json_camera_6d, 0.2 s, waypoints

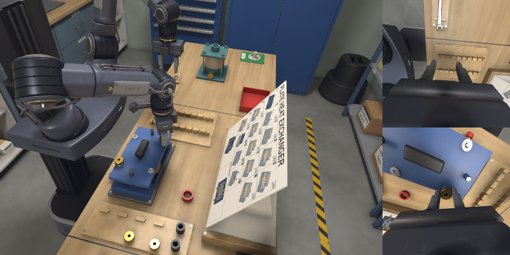R -95 38 916, -3 74 67, -23 -66 71, 29. L -91 -237 1075, -4 74 67, 97 19 -15, 50. Base. Camera 756, 4 -74 -67
{"right": {"position": [-0.095, 0.038, 0.916], "rotation": [-0.972, 0.133, -0.195, -0.234, -0.660, 0.714], "gripper": 0.029}, "left": {"position": [-0.091, -0.237, 1.075], "rotation": [0.239, -0.648, 0.723, 0.970, 0.188, -0.152], "gripper": 0.050}, "base": [0.000, 0.000, 0.000]}

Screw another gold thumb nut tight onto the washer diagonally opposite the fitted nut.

{"right": {"position": [-0.095, 0.038, 0.916], "rotation": [-0.961, -0.209, 0.182, 0.275, -0.644, 0.714], "gripper": 0.000}, "left": {"position": [-0.091, -0.237, 1.075], "rotation": [0.239, -0.649, 0.723, 0.970, 0.187, -0.152], "gripper": 0.050}, "base": [0.000, 0.000, 0.000]}
